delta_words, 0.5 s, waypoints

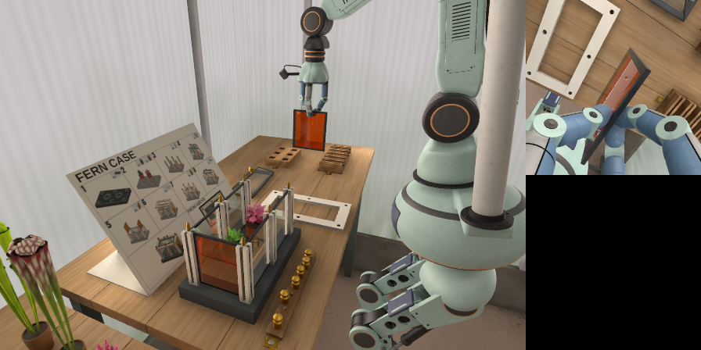R 145 218 939, -2 100 1, 40 0 92, 0, tips 0 -10 146, 6 4 145, -5 4 146. Base. Camera 504, -1 42 91, 100 2 0

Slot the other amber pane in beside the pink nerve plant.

R left 96 up 32 near 171 tipnear 1 tipleft 1 open 18t500520488i477486482m522485481 B500500500
